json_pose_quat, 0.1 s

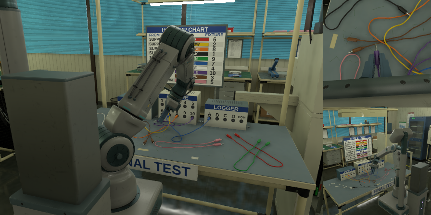R 541 -18 92, -13 49 -86, 97 26 1, 10. Base. Camera -499 -311 466, 93 26 -28, 27 -96 0
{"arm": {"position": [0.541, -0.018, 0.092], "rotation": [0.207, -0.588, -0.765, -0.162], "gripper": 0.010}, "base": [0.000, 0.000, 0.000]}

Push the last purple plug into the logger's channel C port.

{"arm": {"position": [0.568, -0.071, 0.092], "rotation": [0.178, -0.703, -0.661, -0.193], "gripper": 0.000}}
